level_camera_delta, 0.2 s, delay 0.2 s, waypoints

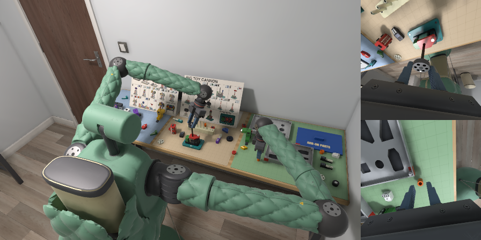R 340 1006 904, 0 100 0, -44 0 -90, 30. L -24 892 1079, -41 89 -20, 45 1 -90, 41. Camera 1058, -6 62 78, 99 10 0

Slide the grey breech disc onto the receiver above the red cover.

R500500500500500501500 L500565500499500501493
